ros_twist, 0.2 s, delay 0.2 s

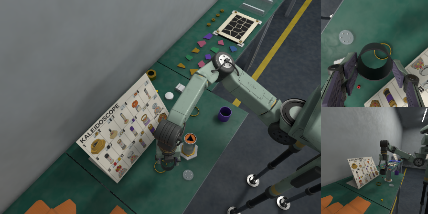R 535 378 174, 0 1 -100, 75 66 1, 58. Base. Camera 346 628 1088, 34 -40 -85, -79 -61 -3

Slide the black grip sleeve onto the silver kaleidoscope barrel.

twist: {linear: {x: -0.024, y: -0.229, z: 0.079}, angular: {x: -0.01, y: -0.02, z: 0.00}}
gripper: {position: 0.052}
cmd_vel: {linear: {x: 0.000, y: 0.000}, angular: {z: 0.00}}
